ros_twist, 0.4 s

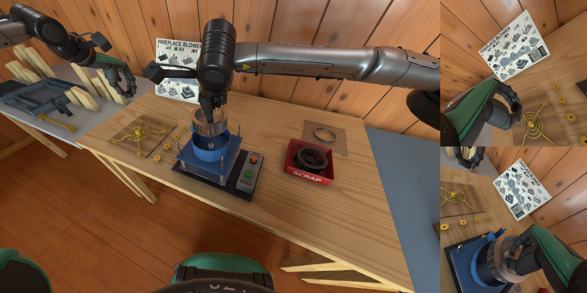R 483 63 213, 1 -1 -100, 98 21 0, 8, tips 15 30 125, 15 61 126, 7 45 63, -10 42 57, -22 42 52. L 585 353 230, 2 1 -100, -99 11 -2, 16, tips 15 -30 124, 24 -62 126, 6 -62 125, -10 -43 56, -22 -42 51. Base. Head 4 41. Camera 143 6 481, 65 5 -75, 7 -100 -1

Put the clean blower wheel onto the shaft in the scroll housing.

right_twist: {linear: {x: -0.004, y: 0.007, z: -0.032}, angular: {x: 0.01, y: 0.00, z: 0.01}}
right_gripper: {position: 0.000}
right_thumb: {thumb_x: 0.000, thumb_y: 0.000, thumb_z: 0.000}
right_index: {index_x: 0.000, index_y: 0.000, index_z: 0.000}
right_middle: {middle_x: 0.000, middle_y: 0.000, middle_z: 0.000}
right_ring: {ring_x: 0.000, ring_y: 0.000, ring_z: 0.000}
right_little: {little_x: 0.000, little_y: 0.000, little_z: 0.000}
left_twist: {linear: {x: 0.000, y: 0.000, z: 0.000}, angular: {x: 0.00, y: 0.00, z: 0.00}}
left_gripper: {position: 0.002}
left_thumb: {thumb_x: 0.000, thumb_y: 0.000, thumb_z: 0.000}
left_index: {index_x: 0.000, index_y: 0.000, index_z: 0.000}
left_middle: {middle_x: 0.000, middle_y: 0.000, middle_z: 0.000}
left_ring: {ring_x: 0.000, ring_y: 0.000, ring_z: 0.000}
left_little: {little_x: 0.000, little_y: 0.000, little_z: 0.000}
cmd_vel: {linear: {x: 0.000, y: 0.000}, angular: {z: 0.000}}
head: {pan: 0.00, tilt: 0.00}
